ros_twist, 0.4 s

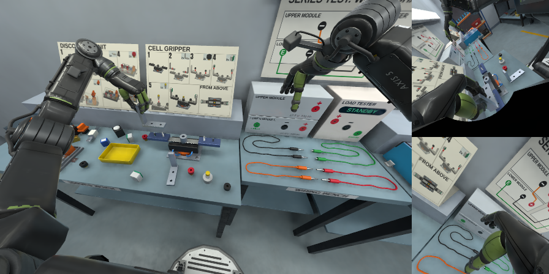R 555 -202 302, 0 0 -100, 100 0 0, 96, tips 15 -12 123, 21 106 124, 4 106 125, -13 107 122, -28 104 102. L 532 338 224, -3 -6 -100, -2 100 -6, 6, tips 15 -37 124, 25 -57 125, 6 -58 125, -10 -43 56, -22 -42 51. Base. Camera 107 8 527, 71 11 -70, 15 -99 0

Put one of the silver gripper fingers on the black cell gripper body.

right_twist: {linear: {x: -0.002, y: 0.009, z: 0.002}, angular: {x: -0.01, y: 0.00, z: 0.00}}
right_gripper: {position: 0.096}
right_thumb: {thumb_x: 0.000, thumb_y: 0.000, thumb_z: 0.000}
right_index: {index_x: 0.000, index_y: 0.000, index_z: 0.000}
right_middle: {middle_x: 0.000, middle_y: 0.000, middle_z: 0.000}
right_ring: {ring_x: 0.000, ring_y: 0.000, ring_z: 0.000}
right_little: {little_x: 0.000, little_y: 0.000, little_z: 0.000}
left_twist: {linear: {x: -0.002, y: 0.007, z: -0.001}, angular: {x: -0.01, y: 0.00, z: 0.00}}
left_gripper: {position: 0.000}
left_thumb: {thumb_x: 0.000, thumb_y: 0.000, thumb_z: 0.000}
left_index: {index_x: 0.000, index_y: 0.000, index_z: 0.000}
left_middle: {middle_x: 0.000, middle_y: 0.000, middle_z: 0.000}
left_ring: {ring_x: 0.000, ring_y: 0.000, ring_z: 0.000}
left_little: {little_x: 0.000, little_y: 0.000, little_z: 0.000}
cmd_vel: {linear: {x: -0.001, y: 0.002}, angular: {z: 0.000}}
